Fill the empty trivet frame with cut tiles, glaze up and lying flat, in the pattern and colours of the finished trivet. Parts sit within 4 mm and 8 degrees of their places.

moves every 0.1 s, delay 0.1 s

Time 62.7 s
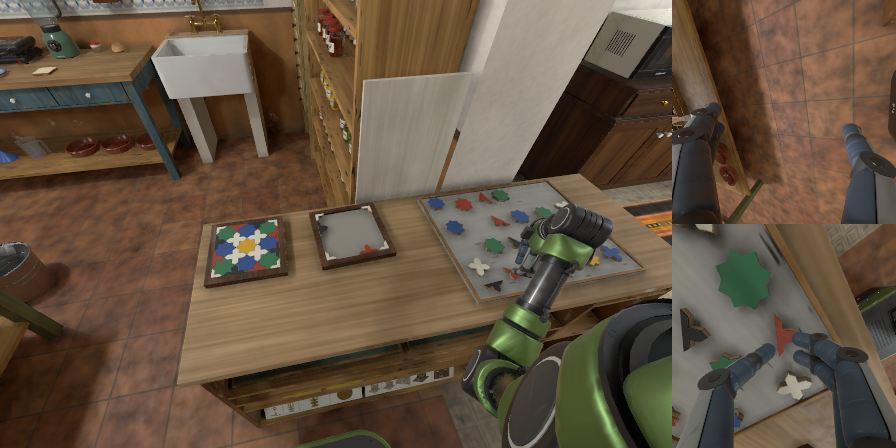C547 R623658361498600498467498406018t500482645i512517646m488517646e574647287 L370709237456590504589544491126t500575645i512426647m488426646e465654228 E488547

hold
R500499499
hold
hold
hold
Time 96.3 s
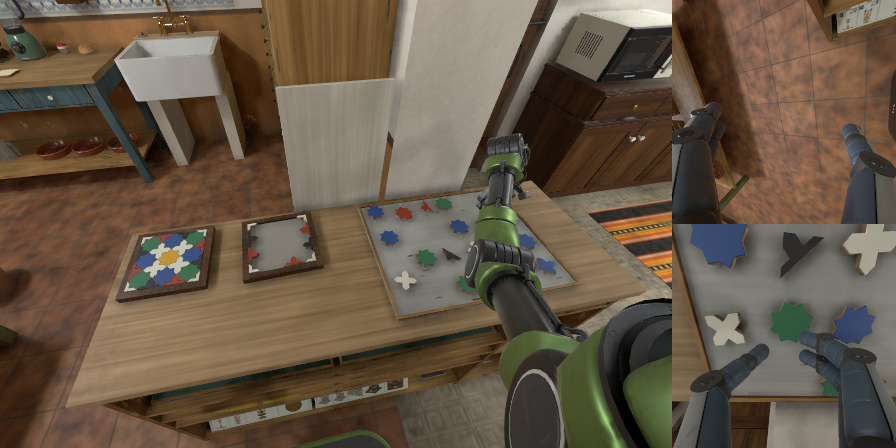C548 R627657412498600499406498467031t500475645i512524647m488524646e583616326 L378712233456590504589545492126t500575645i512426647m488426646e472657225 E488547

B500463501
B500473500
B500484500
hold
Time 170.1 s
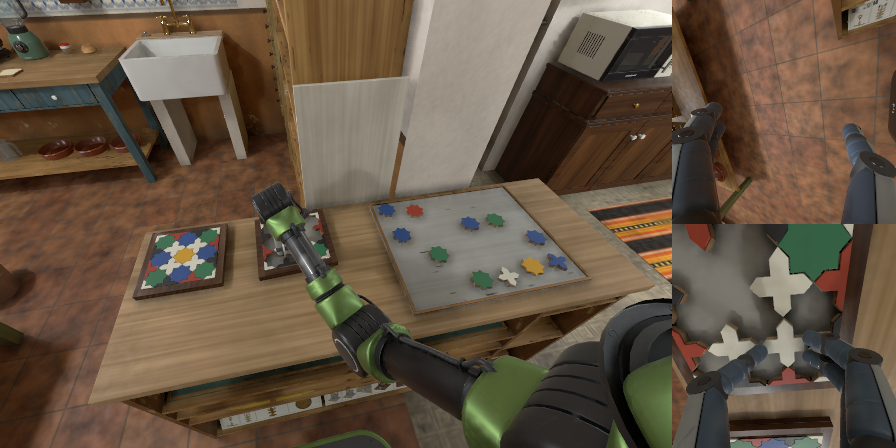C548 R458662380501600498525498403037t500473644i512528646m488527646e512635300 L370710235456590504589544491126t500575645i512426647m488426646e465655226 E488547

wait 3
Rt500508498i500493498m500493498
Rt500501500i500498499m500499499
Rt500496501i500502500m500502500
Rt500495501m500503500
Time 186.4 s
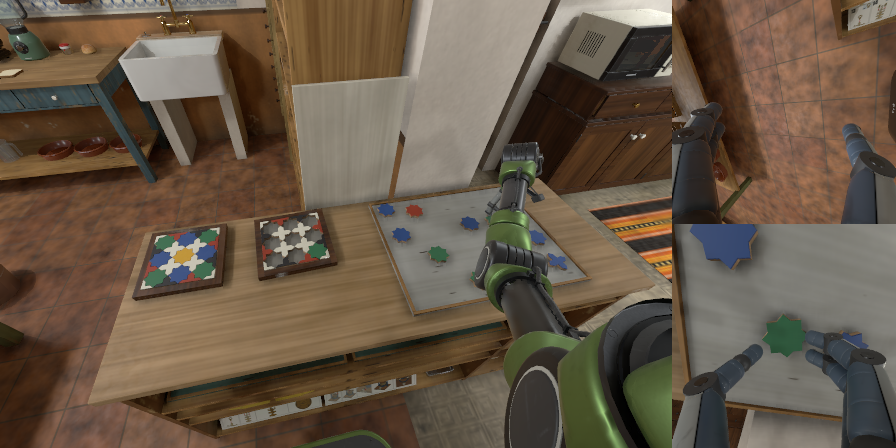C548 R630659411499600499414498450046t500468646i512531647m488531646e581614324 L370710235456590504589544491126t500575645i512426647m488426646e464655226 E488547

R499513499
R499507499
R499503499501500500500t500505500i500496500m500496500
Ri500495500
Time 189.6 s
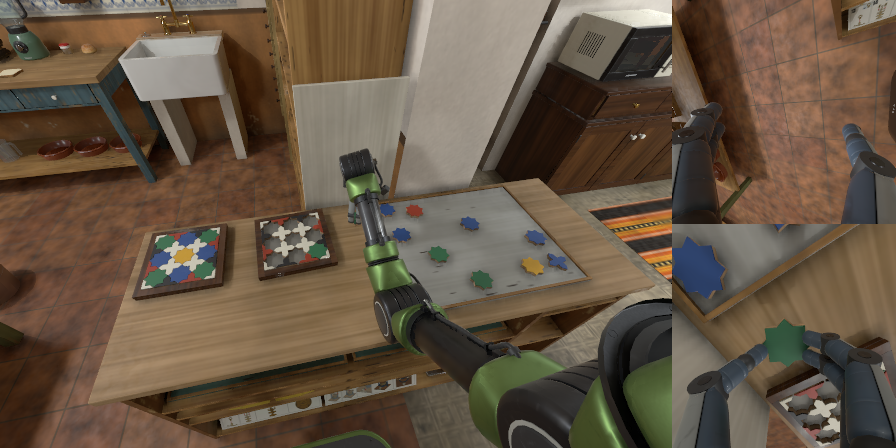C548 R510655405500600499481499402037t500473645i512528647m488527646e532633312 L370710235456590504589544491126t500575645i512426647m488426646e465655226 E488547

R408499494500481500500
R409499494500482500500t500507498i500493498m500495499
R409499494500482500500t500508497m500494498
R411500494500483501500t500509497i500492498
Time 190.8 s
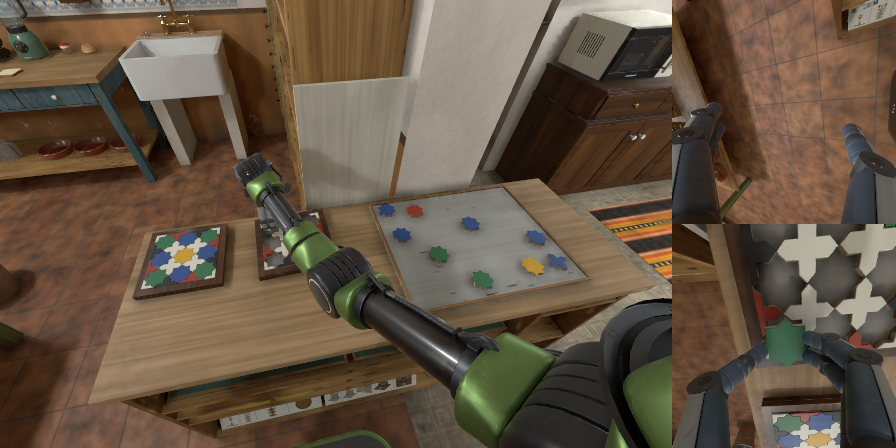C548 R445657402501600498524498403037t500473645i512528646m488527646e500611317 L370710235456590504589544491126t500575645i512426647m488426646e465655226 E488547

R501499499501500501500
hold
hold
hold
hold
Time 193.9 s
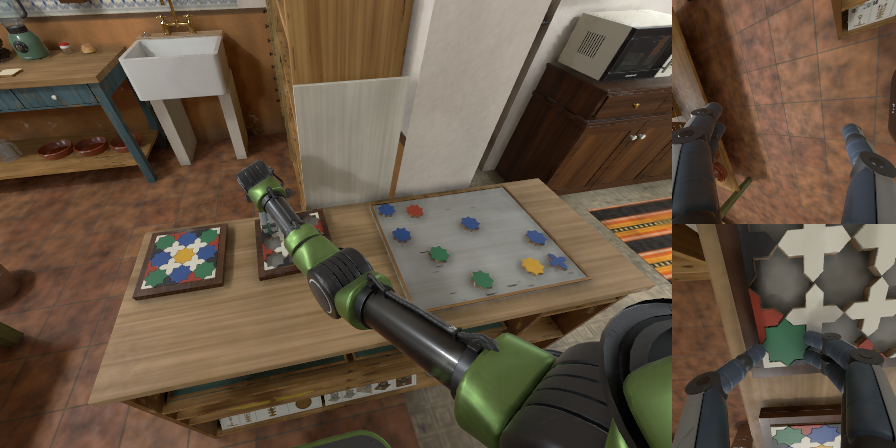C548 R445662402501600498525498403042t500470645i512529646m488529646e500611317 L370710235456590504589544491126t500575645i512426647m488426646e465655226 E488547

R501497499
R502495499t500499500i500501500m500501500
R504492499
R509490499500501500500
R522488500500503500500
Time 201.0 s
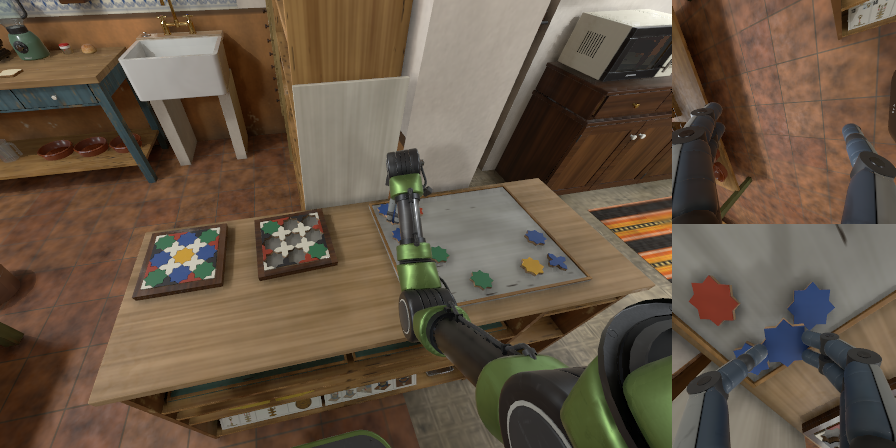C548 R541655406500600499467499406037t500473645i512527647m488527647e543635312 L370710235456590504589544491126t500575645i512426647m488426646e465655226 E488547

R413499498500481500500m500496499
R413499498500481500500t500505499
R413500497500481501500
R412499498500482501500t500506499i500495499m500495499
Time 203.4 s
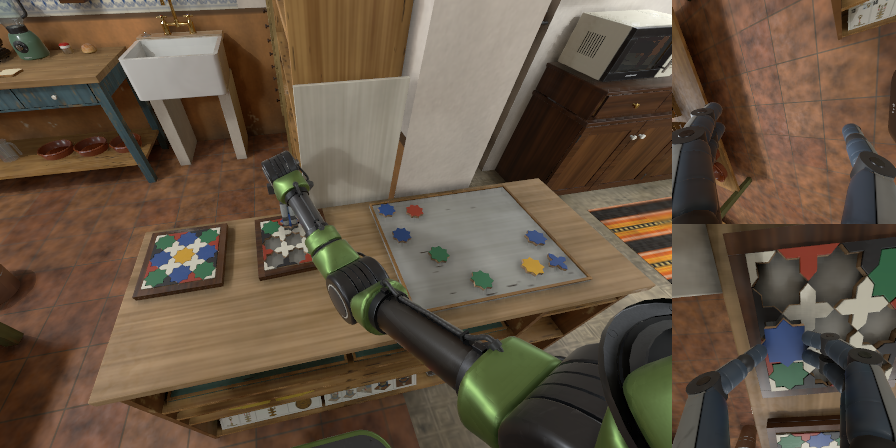C548 R460658405501600498524498403037t500473645i512528646m488527646e509618317 L370710235456590504589544491126t500575645i512426647m488426646e465655226 E488547

Rt500510497i500492498m500492498
Rt500512497i500491498m500491498
Ri500490498m500490498
hold
R501501500t500510497i500492498m500492498
R501504500500499500500t500507498i500494498m500494498
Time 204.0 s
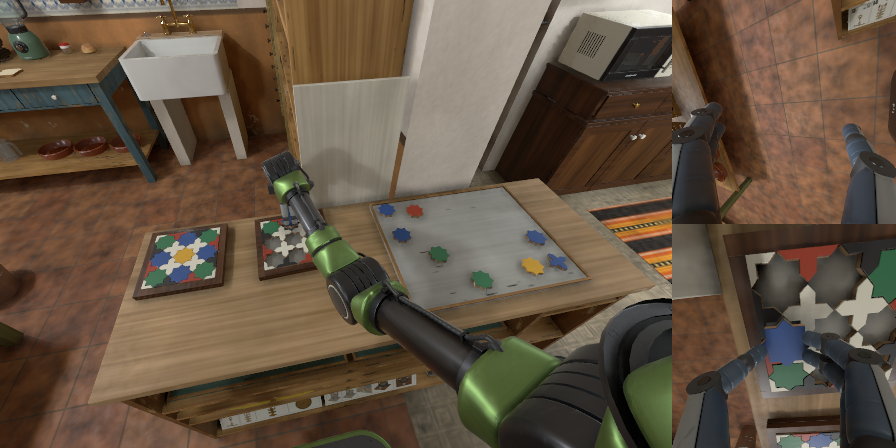C548 R460658405501600498524498403037t500473645i512528646m488527647e509618317 L370710235456590504589544491126t500575645i512426647m488426646e465655226 E488547

R501507500
R501508499i500494499
R501508499t500508498i500493498m500493498
R500506499501500501500t500510497i500491498m500492498
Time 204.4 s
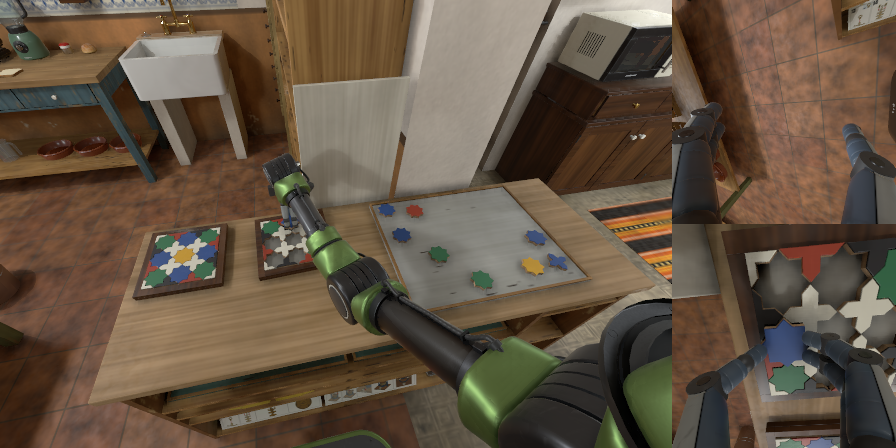C548 R460660406501600498525498403037t500473645i512528646m488527646e509618317 L370710235456590504589544491126t500575645i512426647m488426646e465655226 E488547

R500504499t500512497i500490498m500490498
R501503499
hold
Rt500510498i500492498m500492498
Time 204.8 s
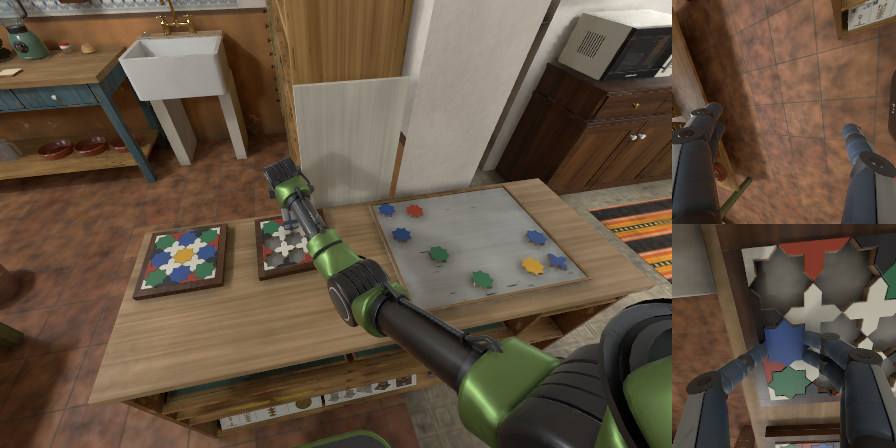C548 R460662406500600499525499403037t500473645i512528646m488527646e509619316 L370710235456590504589544491126t500575645i512426647m488426646e465655226 E488547

Rt500507498i500494498m500494498
hold
Ri500494499
hold
Rt500508498
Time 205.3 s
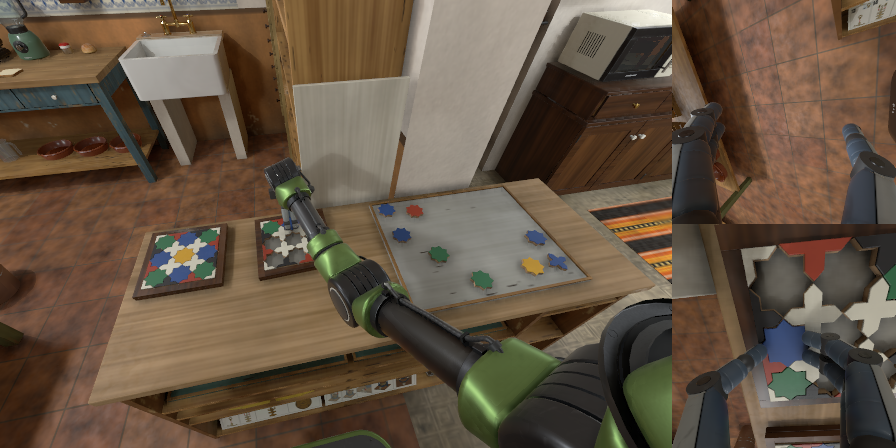C548 R460662406500600499525499403037t500473645i512528646m488527646e509620316 L370710235456590504589544491126t500575645i512426647m488426646e465655226 E488547

Rt500505499i500495499m500496499
Rt500499500i500499500m500499500
Rt500496501i500502500m500503500
Rt500495501i500503500
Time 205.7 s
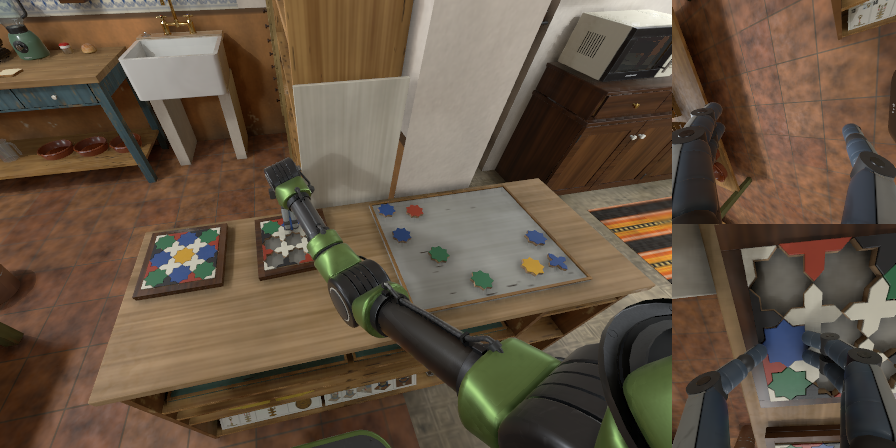C548 R460662406500600499525499403037t500473645i512528647m488527646e509620316 L370710235456590504589544491126t500575645i512426647m488426646e465655226 E488547

hold
Rt500498500
R501497499
R501495499t500499500i500501500m500501500
R503492499
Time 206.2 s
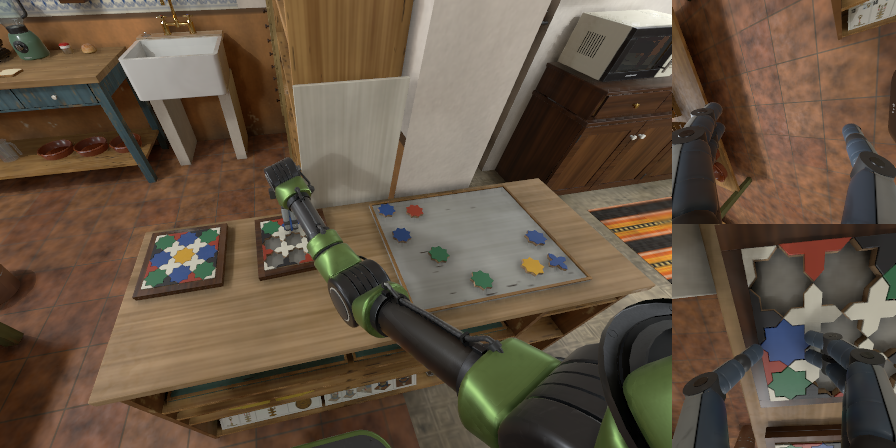C548 R460662406500600499525499403045t500468645i512530647m488530646e509620316 L370710235456590504589544491126t500575645i512426647m488426646e465655226 E488547

R508490497500502500500
R522488494500506500500
R538488490500510500500
R559490485500515500500
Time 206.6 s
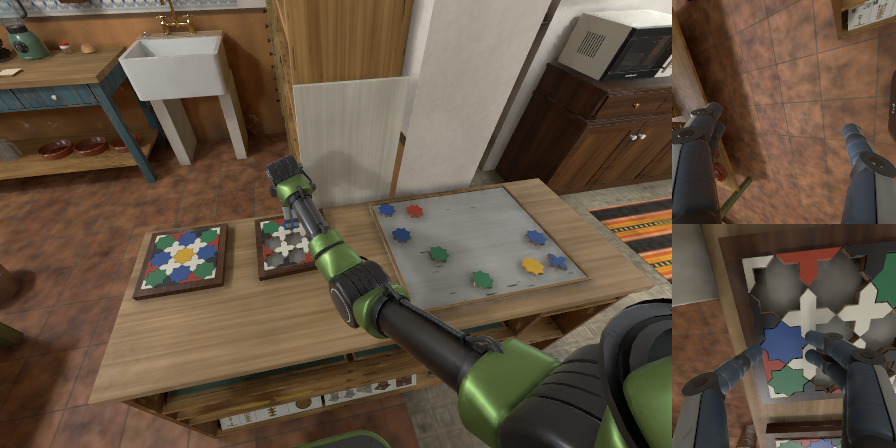C548 R463659405500600499523499403046t500468645i512531647m488531646e511621316 L370710235456590504589544491126t500575645i512426647m488426646e465655226 E488547

R575493480500520500500
R588496477500525500500
R595498475499527500500
R599499474499529500500
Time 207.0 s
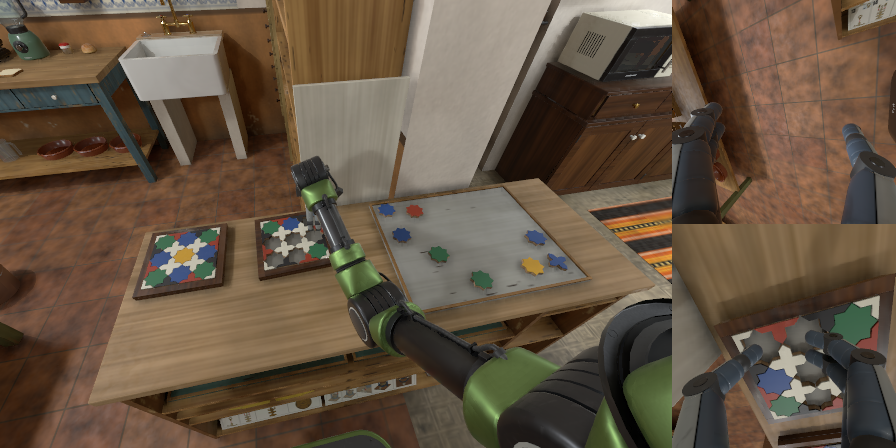C548 R485657400499600500502500400046t500468645i512531647m488531646e521632310 L370710235456590504589544491126t500575645i512426647m488426646e465655226 E488547

R600500473499530500500
R600500473499532500500
R600500473499533499500
R600500473499534499500
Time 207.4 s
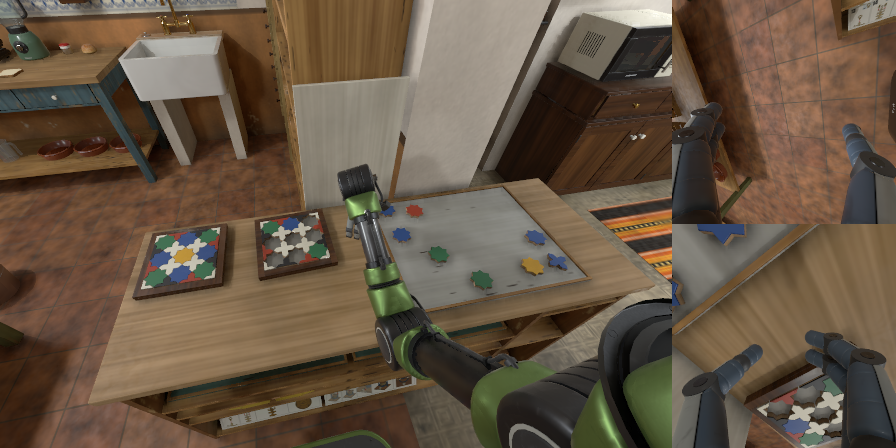C548 R517657391498600500469499405046t500468645i512531647m488531646e534642302 L370710235456590504589544491126t500575645i512426647m488426646e465655226 E488547

R600500474499534499500
R597501474499534499500
R593502476499533499500
R579503478499529499500
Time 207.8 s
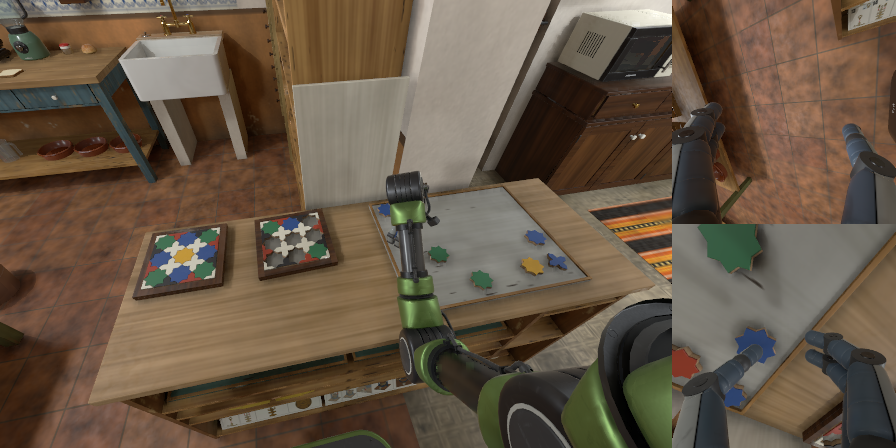C548 R549657383498600500435499424046t500468645i512531647m488531646e545646297 L370710235456590504589544491126t500575645i512426647m488426646e465655226 E488547

R564503483499523499500
R542503488499515499500
R525502493499509499500
R511501496
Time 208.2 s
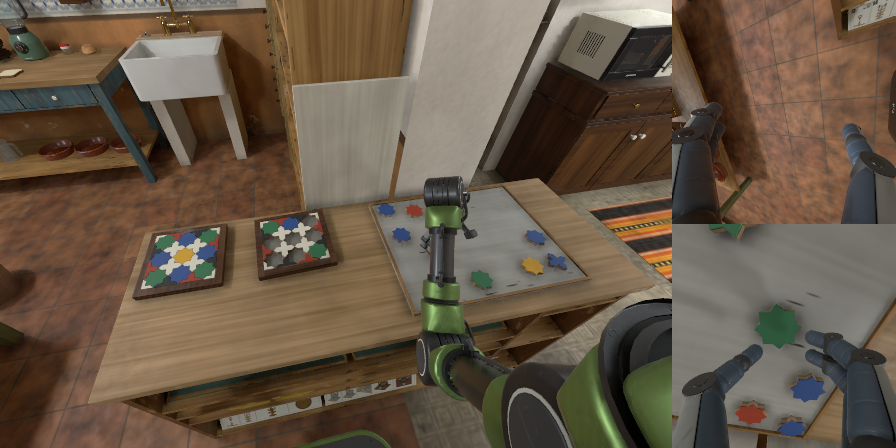C548 R572658377498600500416498445046t500468645i512531647m488531646e552647295 L370710236456590504589544491126t500575645i512426647m488426646e464655226 E488547

R505500498500502500500
hold
hold
hold
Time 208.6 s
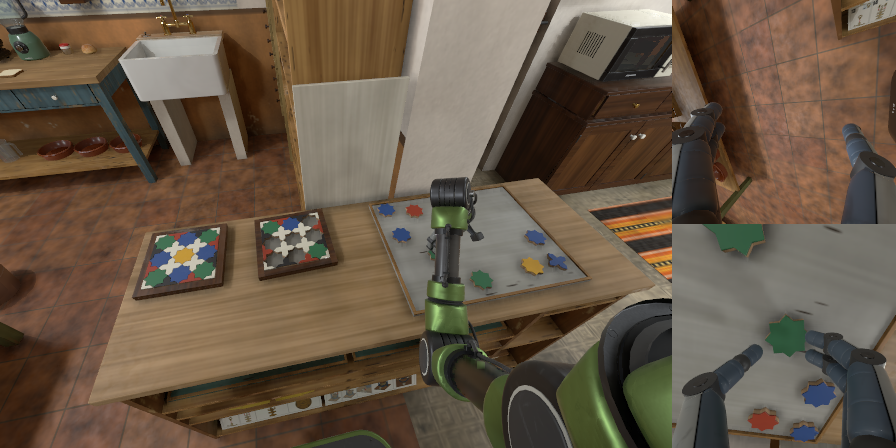C548 R575658376498600499414498448046t500468645i512531647m488531646e553647295 L370710235456590504589544491126t500575645i512426647m488426646e465655226 E488547

hold
hold
R499499499
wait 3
R498507499
R497514498500499499500
R498516498
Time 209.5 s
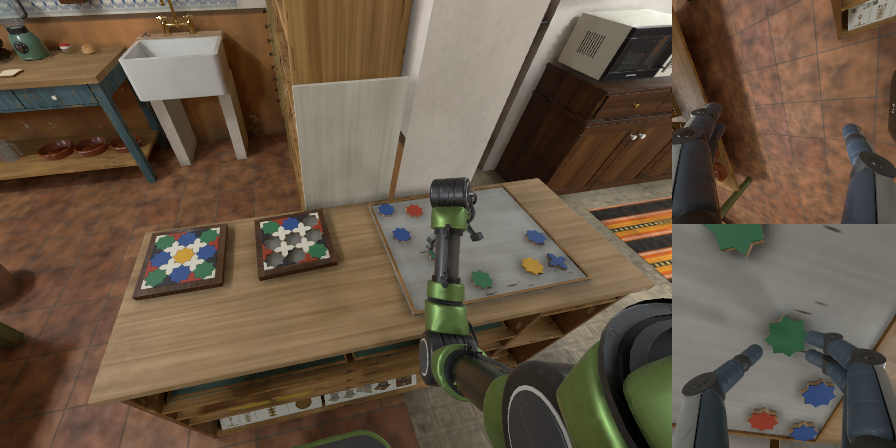C548 R575659376498600499414498448046t500468645i512531647m488531646e553648294 L370710235456590504589544491126t500575645i512426647m488426646e465655226 E488547

R499512499
R500507499
R500504499t500504500i500496500m500496500
Rt500505500i500495500
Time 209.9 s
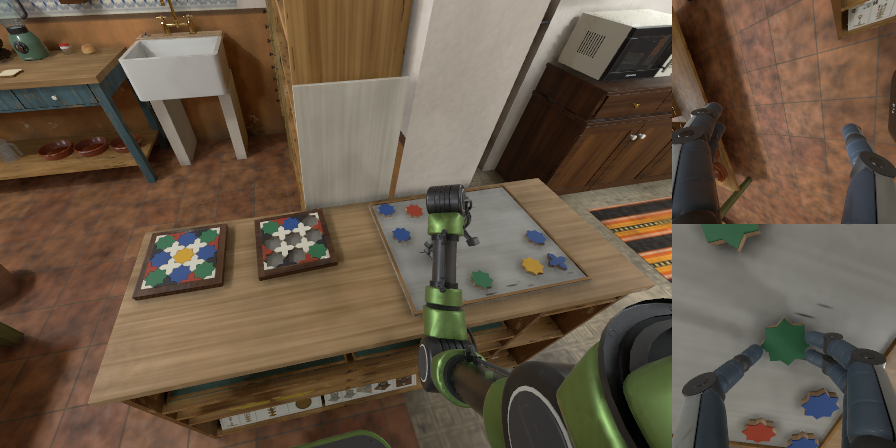C548 R574663376499600499415499448046t500468645i512531647m488531646e553649292 L370710236456590504589544491126t500575645i512426647m488426646e465655226 E488547

Rt500505500i500495500m500496500
Rt500504499i500497499
Rt500512497i500491498m500492498
Rt500518494i500485496m500486496
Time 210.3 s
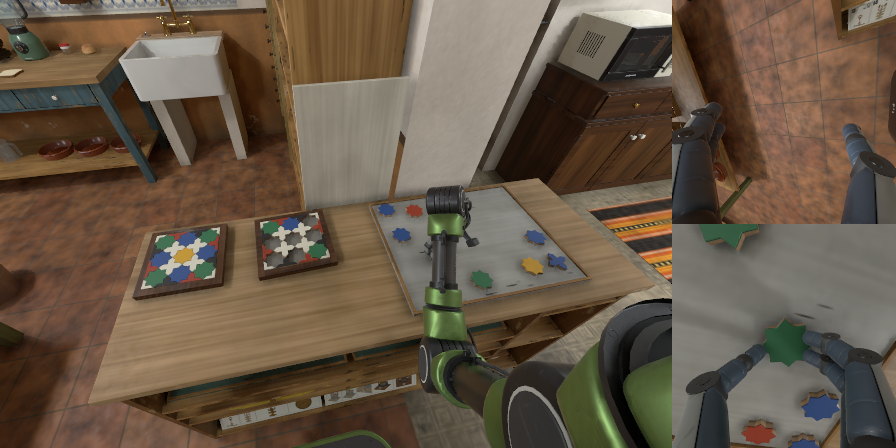C548 R574664376499600499415499448039t500472645i512529647m488528646e553649292 L370710236456590504589544491126t500575645i512426647m488426646e465655227 E488547

R500499499t500515495i500487496m500488496
R500492499t500512496i500489497m500490497
R499484499t500509497i500491498m500492498
R497479501t500507498i500493498m500494498
R492479502500499500500
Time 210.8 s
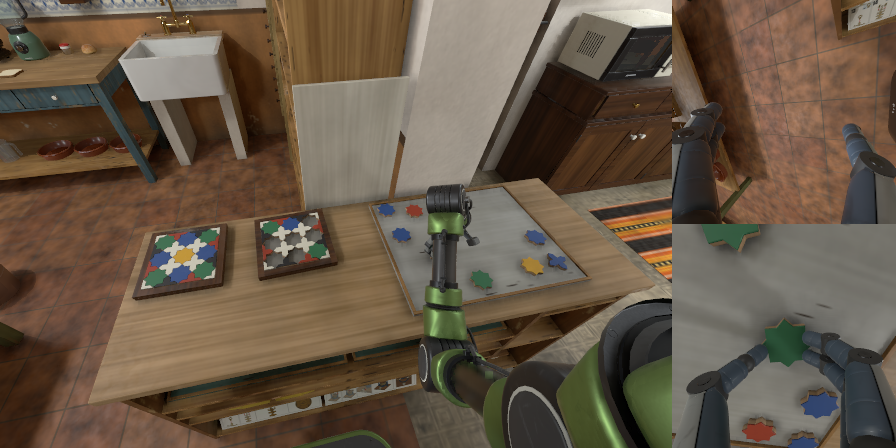C548 R574662376499600499415499448037t500473644i512528646m488527646e553648293 L370710236456590504589544491126t500575645i512426647m488426646e464655226 E488547

R480482506500496500500t500508498i500492498m500493498
R466487510500494500500t500510497i500490498m500491498
R448493517500490500500t500512496i500489497m500490497
R435496522500488500500
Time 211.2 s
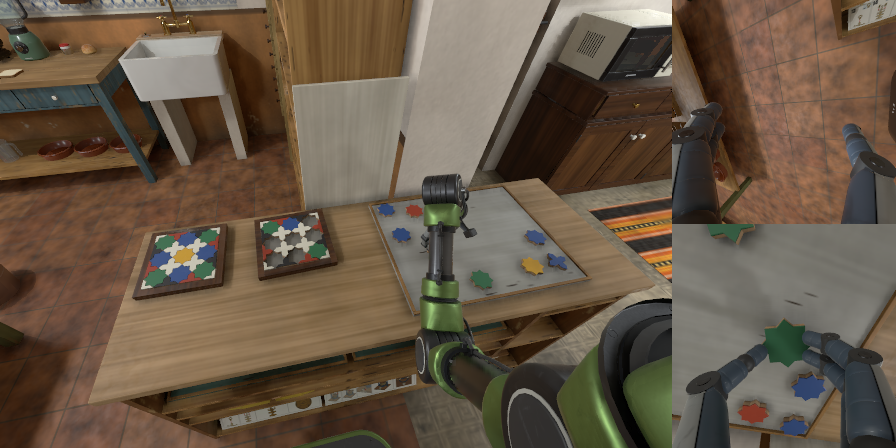C548 R569656378499600499417499445037t500473644i512528646m488527646e551647296 L370710236456590504589544491126t500575645i512426647m488426646e464655226 E488547

R424498525500487500500
R419499526500487500500m500490498
R417499526500487501500
R417499526501487501500
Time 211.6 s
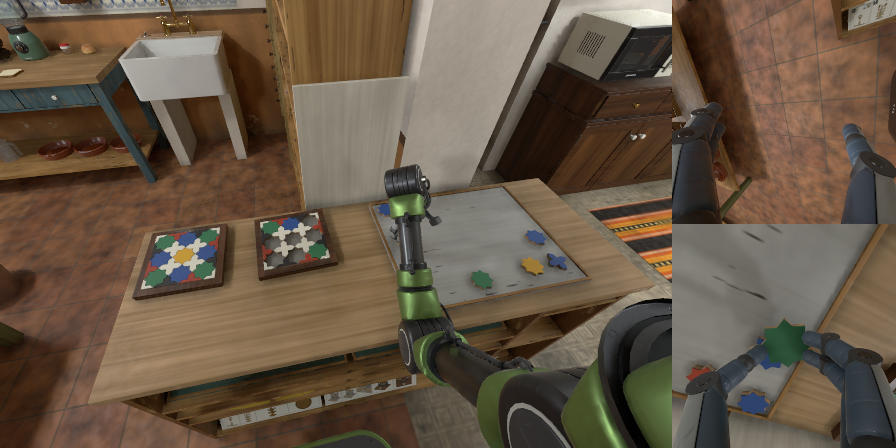C548 R546656386500600498425499434037t500473644i512528646m488527646e542643301 L370710235456590504589544491126t500575645i512426647m488426646e465655226 E488547

R417499527501488501500
R417499527501488501500
R417499527500489501500
R417500527500490501500
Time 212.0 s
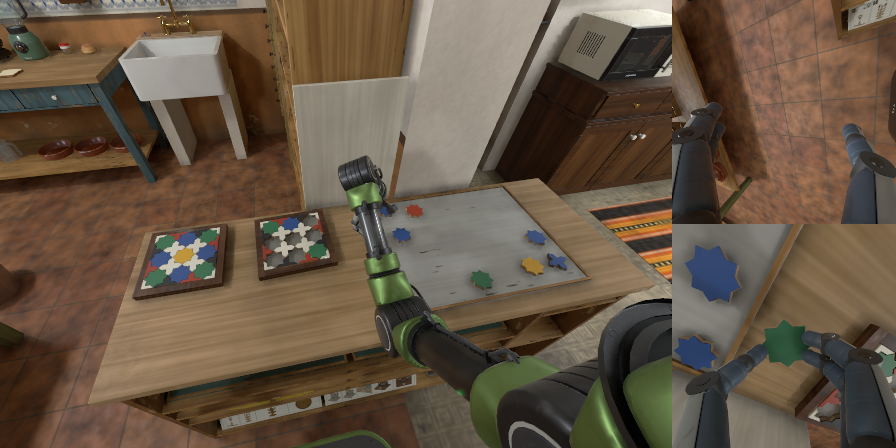C548 R518656395500600499435499424037t500473644i512528646m488527646e531637308 L370710235456590504589544491126t500575645i512426647m488426646e465655226 E488547

R419501526500491501500
R423502525501492500500
R435503521501493501500
R449504516501495501500
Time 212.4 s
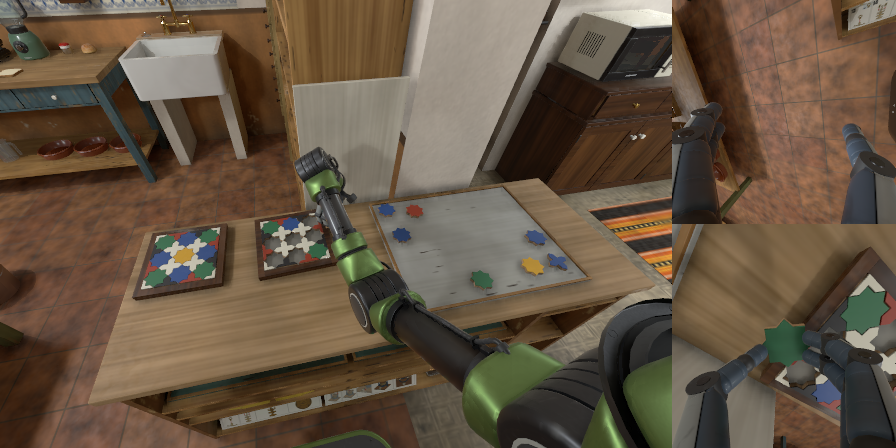C548 R491656404500600498444498417037t500473644i512528646m488527646e518624316 L370710235456590504589544491126t500575645i512426647m488426646e465655226 E488547

R467503511501497501500
R481502506
hold
hold
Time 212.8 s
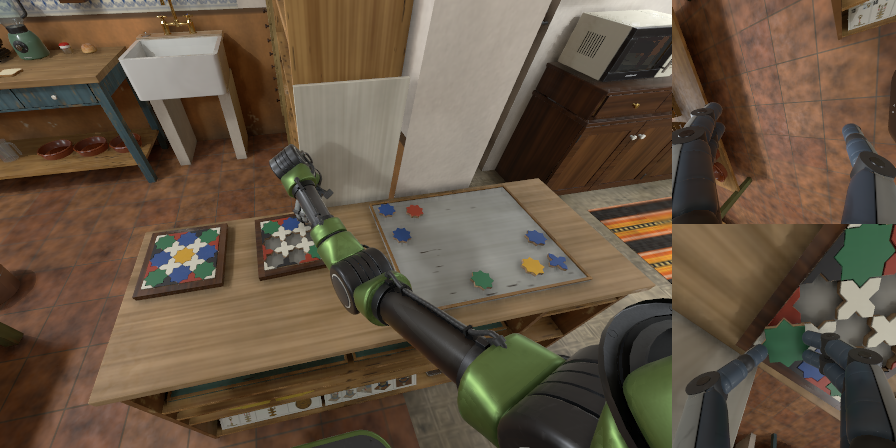C548 R477658409500600498448498415037t500473644i512528646m488527646e510615320 L370710235456590504589544491126t500575645i512426647m488426646e465655226 E488547

hold
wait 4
R502499499
hold
hold
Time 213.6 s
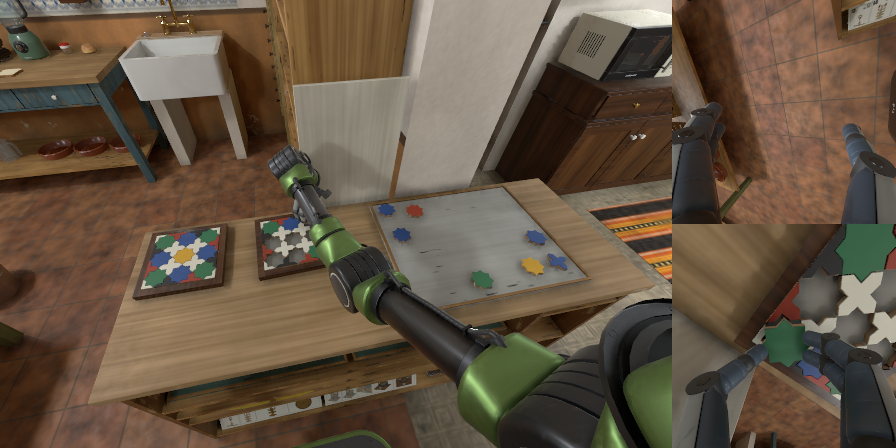C548 R476658409499600499448498414037t500473644i512528646m488527646e510614320 L370710235456590504589544491126t500575645i512426647m488426646e465655226 E488547

hold
R501503500
R501506501500499500500
R501509500
R501508500
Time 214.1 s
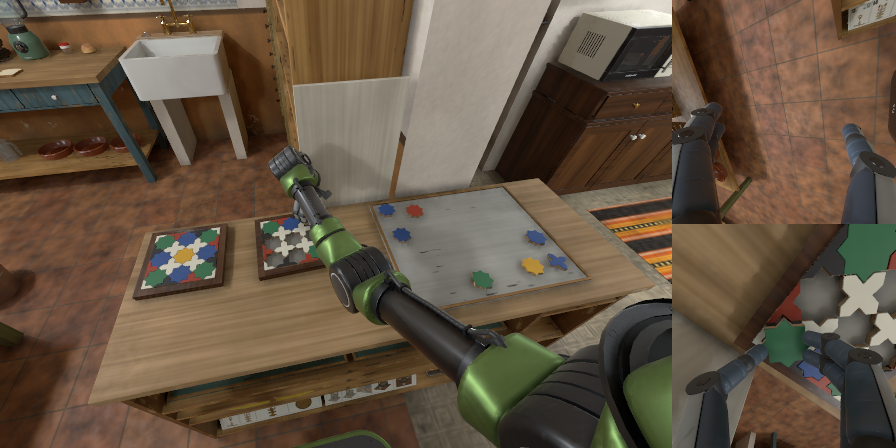C548 R476659409499600499448498414037t500473644i512528646m488527646e510615320 L370710235456590504589544491126t500575645i512426647m488426646e465655226 E488547

R501507499
R501505499
R501503499
R501502499
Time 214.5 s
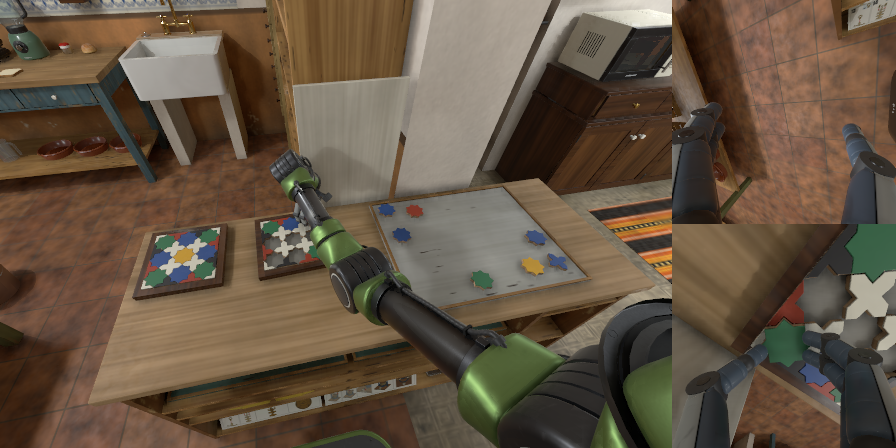C548 R476662409500600498449498414037t500473644i512528646m488527646e510615320 L370710235456590504589544491126t500575645i512426647m488426646e465655226 E488547

hold
hold
hold
Rt500512497
Rt500508498i500492498m500493498
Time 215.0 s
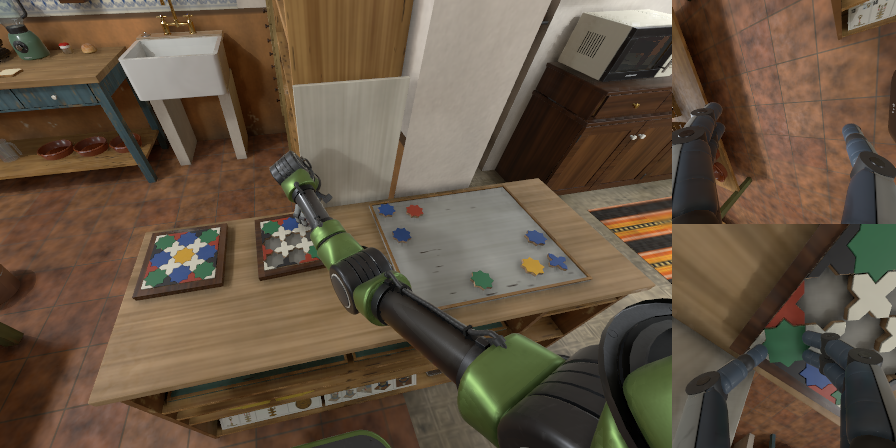C548 R477662409499600498449498414037t500473644i512528646m488527646e510615320 L370710235456590504589544491126t500575645i512426647m488426646e465655226 E488547

Rt500501500i500498499m500499499
Rt500496501i500502500m500502500
Rt500495501m500503500
Ri500503501m500503501
hold
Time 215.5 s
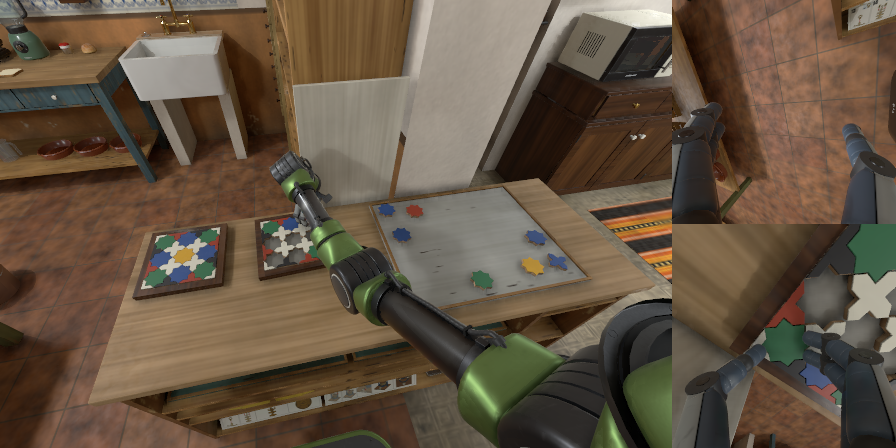C548 R477662409499600498449498414041t500471645i512529646m488528646e510615320 L370710235456590504589544491126t500575645i512426647m488426646e465655226 E488547

R500497499i500501500
R501495499t500499500i500501500m500501500
R503492499
R508490499
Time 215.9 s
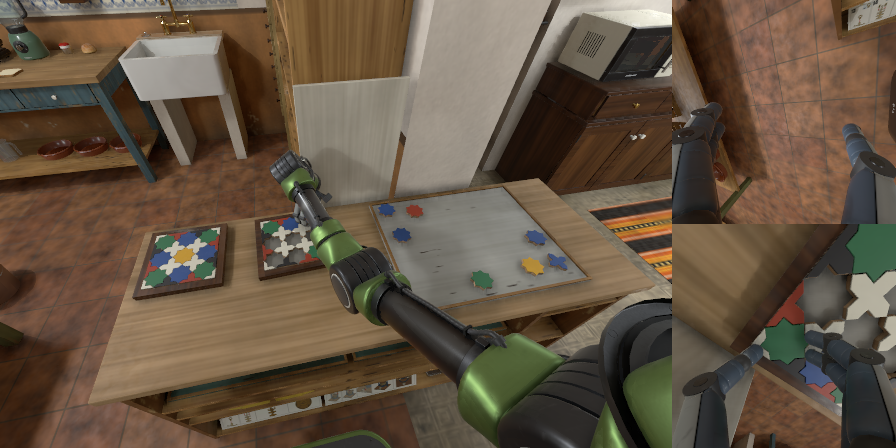C548 R476662409499600498449498414045t500468645i512531647m488531647e510615320 L370710235456590504589544491126t500575645i512426647m488426646e465655226 E488547

R521488497500501500500
R537487496500502500500
R558490494500504500500
R575492493500506500500
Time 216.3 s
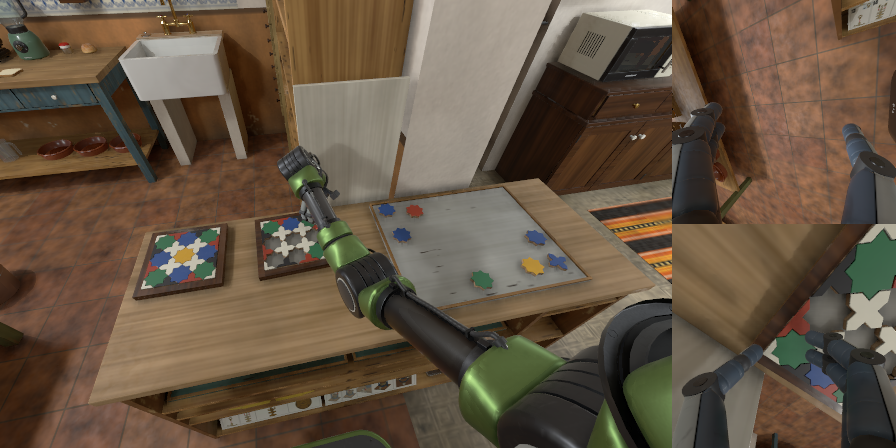C548 R484658409499600499448499415046t500468645i512531647m488531647e513618319 L370710235456590504589544491126t500575645i512426647m488426646e465655226 E488547

R588496491500507500500
R594497490500508500500
R597499489500509500500
R598499489500510499500
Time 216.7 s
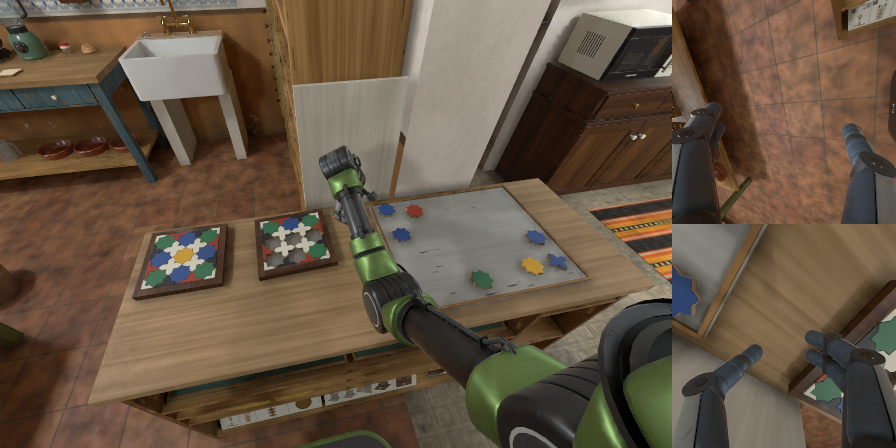C548 R512656406499600499441499419046t500468645i512531647m488531647e526629316 L370710235456590504589544491126t500575645i512426647m488426646e465655226 E488547

R598500489499510499500
R598499490499510499500
R598499490500510500500
R597499490500511500500
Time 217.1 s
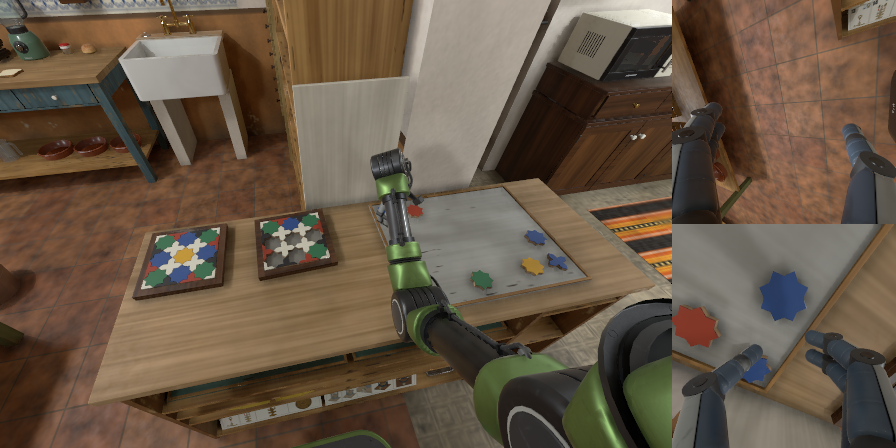C548 R545657403499600499432498427046t500468645i512531647m488531647e540635313 L370710235456590504589544491126t500575645i512426647m488426646e465655226 E488547

R598499489500511500500
R597499489500511499500
R597500489500511499500
R597499490500510499500
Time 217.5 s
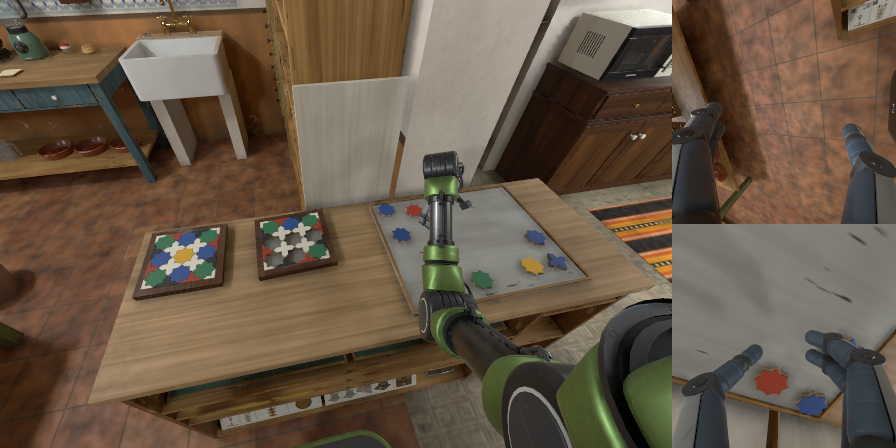C548 R577656400498600499423498436046t500468645i512531647m488531647e554636311 L370710235456590504589544491126t500575645i512426647m488426646e465655226 E488547

R597499490500510500500
R598499490500510500500
R598499490501509499500
R597499489501509499500
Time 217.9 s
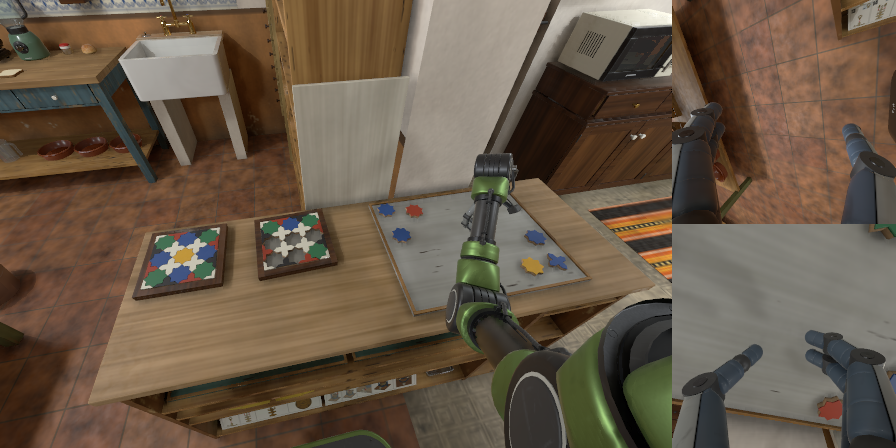C548 R609657397498600499417497445046t500468645i512531647m488531647e568633312 L370710235456590504589544491126t500575645i512426647m488426646e464655226 E488547

R594499489501508499500
R589500490500507499500
R576501491500506499500
R560502493
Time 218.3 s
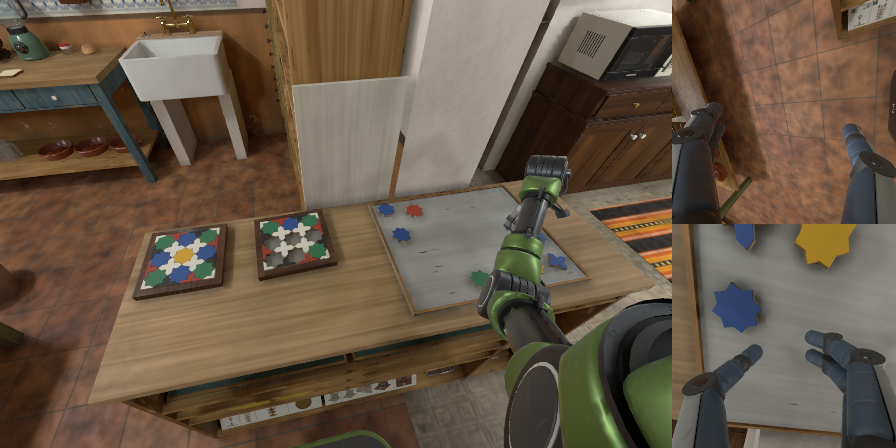C548 R641657394498600499412498453046t500468645i512531647m488531647e583625314 L370710235456590504589544491126t500575645i512426647m488426646e464655226 E488547

R540501495501503499500
R523500497
R510499498
hold
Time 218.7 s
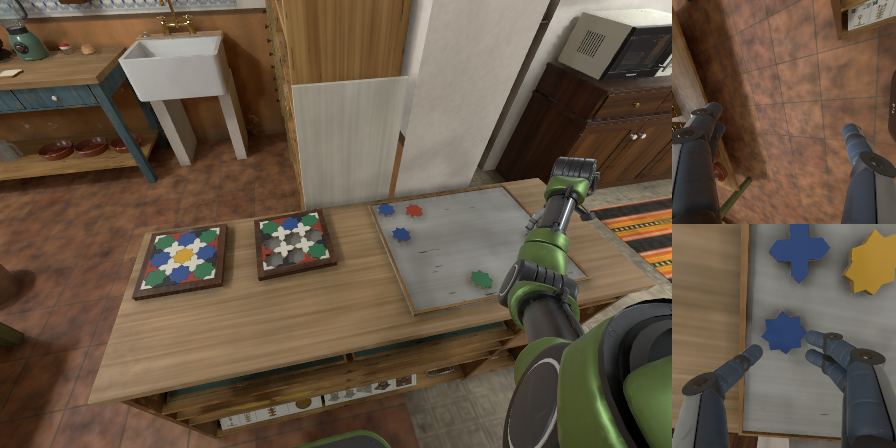C547 R657659393498600499410498456046t500468645i512531647m488531647e594619315 L372711236456590504589544491126t500575645i512426647m488426646e466656226 E488547

hold
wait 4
R497498499
hold
hold
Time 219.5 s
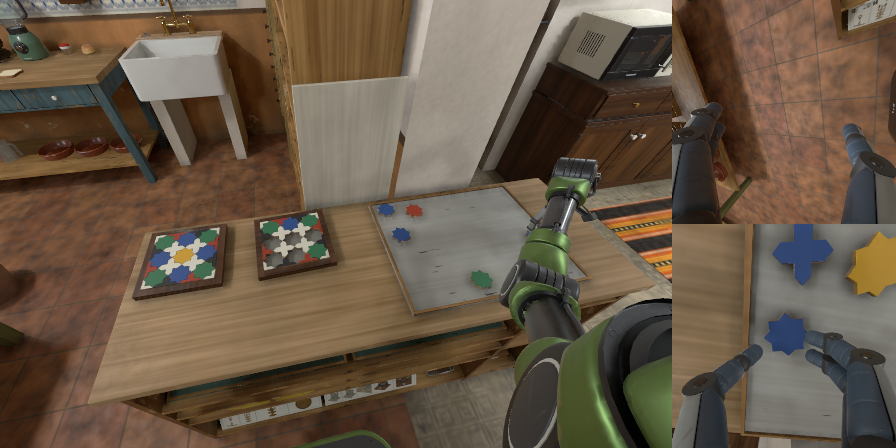C548 R655658393499600499410499456046t500468645i512531647m488531647e592618315 L370710235456590504589544491126t500575645i512426647m488426646e464655226 E488547

hold
hold
R500507497500500501500
R500515496
R500517496
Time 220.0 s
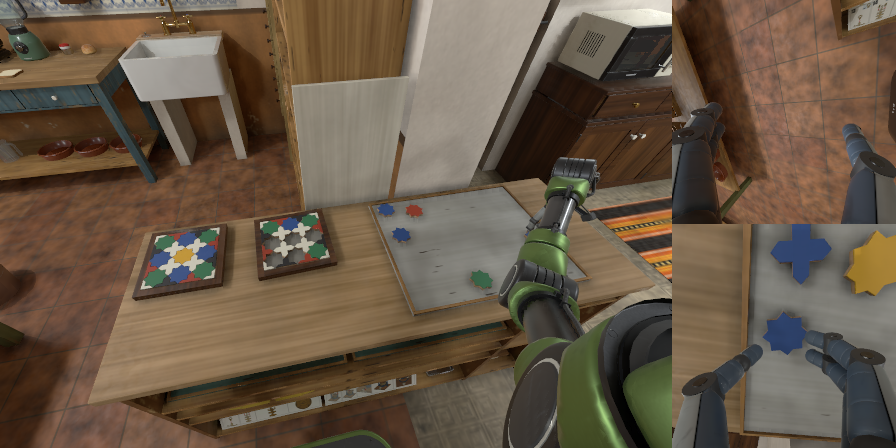C548 R654658393499600499410499456046t500468645i512531647m488531647e591618315 L370710235456590504589544491126t500575645i512426647m488426646e464655226 E488547

R500513498
R500507499
Rt500504500i500495500m500496500
Rm500495500
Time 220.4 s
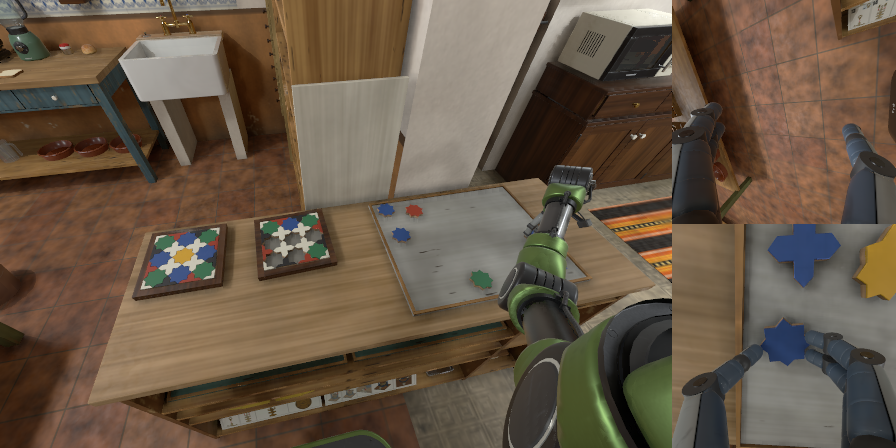C547 R657665392498600499410498456046t500468645i512531647m488531647e594621314 L372711236456590504589544491126t500575645i512426647m488426646e467656226 E488547

R499500499t500505500i500495500m500495500
Ri500497499m500498499
Rt500511497i500491498m500492498
Rt500517494i500486495m500487496
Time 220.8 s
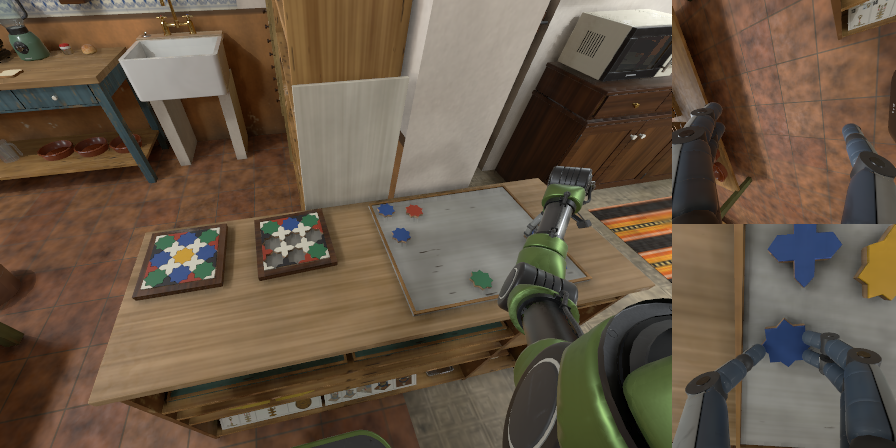C548 R654664392498600499410498456039t500471645i512528647m488527647e591619314 L370710235456590504589544491126t500575645i512426647m488426646e464655226 E488547

R500499499t500514495i500487496m500488497
R500492499t500512497i500488497m500489498
R499483499m500490497
R496478499t500507498i500492498m500494498
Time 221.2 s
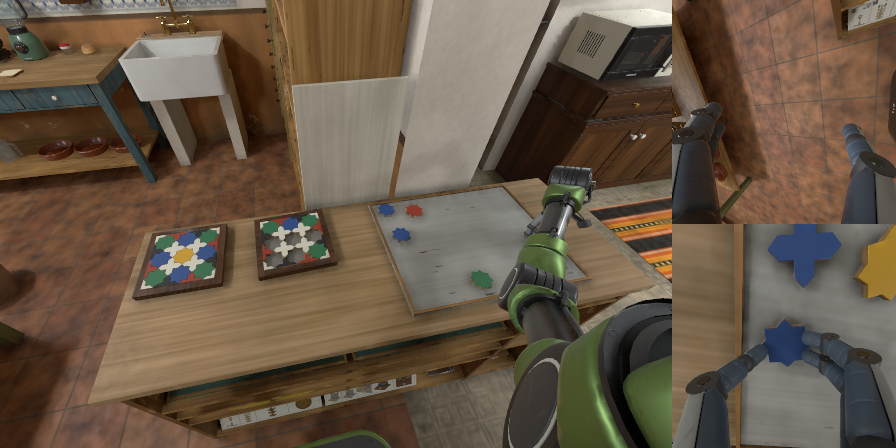C548 R654663392498600499410498456037t500473644i512528647m488527647e591619314 L370710235456590504589544491126t500575645i512426647m488426646e464655226 E488547

R490477498500499500500t500507498i500493498
R476482498500497500500t500506499m500495499
R461487498500494500500
R441492498500491500500
